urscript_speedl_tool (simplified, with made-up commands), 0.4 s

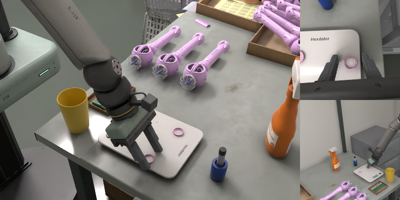R -4 577 472, 43 87 -25, -51 0 -86, 46. Camera 611, -1 66 75, 100 1 0

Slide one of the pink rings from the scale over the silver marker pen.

speedl(in_tool([0.000, 0.000, 0.000, 0.00, 0.00, 0.00]), a=5)
rq_move(203)
